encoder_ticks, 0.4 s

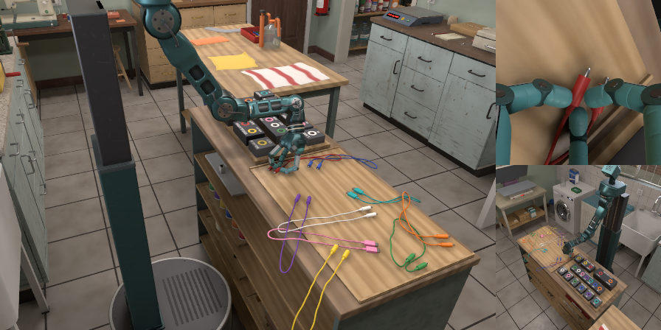R joints 5 25 66 -34 -93 -132, 438 -96 893, -46 2 -89, -41 88 23, 13, tips 0 -16 137, 13 8 138, -12 7 138. Torso joints 809. Base. Camera -161 -1193 1717, 33 77 -54, 92 -39 1
2105,2328,2797,1661,995,546,13,0,-16,137,13,8,138,-12,7,138,809,0,0,2048

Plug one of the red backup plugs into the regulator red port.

2106,2328,2795,1661,996,547,0,0,-11,134,6,4,133,-5,3,133,809,0,0,2048
